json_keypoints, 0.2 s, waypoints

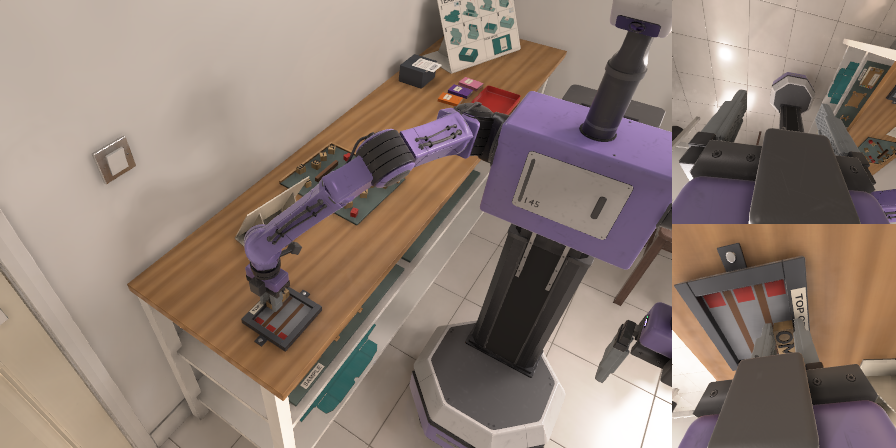R 506 -510 32, 0 0 -100, -1 -100 0, 27. L 573 191 469, 0 0 -100, 0 -100 0, 94. Base. Camera 1018 36 1033, -58 -40 -71, -57 82 0
{"right": {"points": [505.9, -509.4, 151.9, 506.1, -486.1, 31.8, 505.4, -533.6, 31.9]}, "left": {"points": [573.1, 190.9, 589.4, 573.1, 134.0, 469.4, 573.1, 248.0, 469.4]}, "base": [0.0, 0.0, 0.000]}

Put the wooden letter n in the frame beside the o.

{"right": {"points": [507.0, -508.8, 156.6, 507.1, -479.6, 36.5, 506.4, -539.1, 36.8]}, "left": {"points": [573.2, 191.3, 589.2, 573.2, 134.3, 469.2, 573.3, 248.3, 469.3]}}
